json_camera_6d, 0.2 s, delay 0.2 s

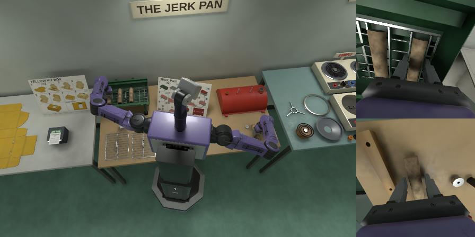R 630 117 1723, 0 49 87, -97 22 -13, 46. L -568 -169 1775, 0 48 88, -99 10 -5, 40. Base. Camera 1591, 0 -48 -88
{"right": {"position": [0.630, 0.117, 1.723], "rotation": [0.252, 0.847, -0.469, -0.968, 0.218, -0.125], "gripper": 0.046}, "left": {"position": [-0.568, -0.169, 1.775], "rotation": [0.116, 0.869, -0.480, -0.993, 0.102, -0.055], "gripper": 0.040}, "base": [0.000, 0.000, 0.000]}

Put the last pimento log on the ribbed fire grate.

{"right": {"position": [0.630, 0.118, 1.725], "rotation": [0.251, 0.847, -0.468, -0.968, 0.219, -0.124], "gripper": 0.046}, "left": {"position": [-0.568, -0.170, 1.775], "rotation": [0.115, 0.870, -0.480, -0.993, 0.101, -0.055], "gripper": 0.040}, "base": [0.000, 0.000, 0.000]}
